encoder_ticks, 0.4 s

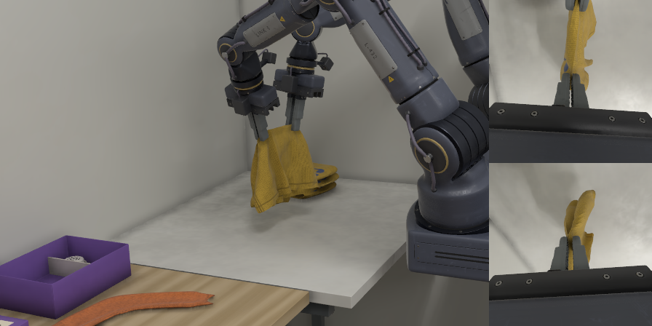R joints -41 33 -27 92 -2 55 121, 498 -64 1005, 14 11 -98, -97 22 -12, 6. L joints -21 36 -9 83 9 60 -96, 523 44 1004, 2 -39 -92, -97 23 -11, 3. Torso joints 499. Base. Camera -308 1589 1362, 48 -85 -23, -87 -48 -5
1581,2421,1746,3090,2025,2670,3421,6,1810,2458,1944,2987,2151,2734,961,3,499,0,0,2048

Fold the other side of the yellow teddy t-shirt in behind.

1582,2411,1760,3101,2053,2728,3426,7,1805,2442,1940,3010,2145,2791,990,0,499,0,0,2048
